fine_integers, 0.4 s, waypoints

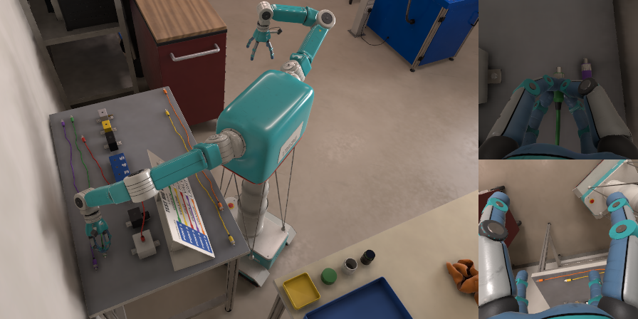R 283 -392 318, 0 0 -100, 0 100 0, 126, tips 0 -73 123, 72 0 123, 0 72 123, -72 0 123. L 248 747 55, -53 35 -78, -6 89 44, 7, tips 0 5 121, 5 0 122, 0 -15 121, -16 0 122. Base. Camera -469 993 1419, 31 -54 -78, -82 -57 6
28336,-39197,31801,2,-31397,-4,12610,0,-7256,12322,7239,0,12327,0,7237,12328,-7239,0,12328,24778,74654,5456,2496,-25394,-5726,689,0,510,12146,530,0,12197,0,-1519,12136,-1619,0,12168,0,0,0

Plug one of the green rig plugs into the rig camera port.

28332,-39167,31791,-4,-31394,-8,12610,0,-7253,12323,7235,0,12329,0,7235,12329,-7235,0,12329,24838,73086,8279,-315,-27442,-5019,0,0,-1198,10937,-2172,0,9994,0,1001,10524,995,0,10452,28,-2,0
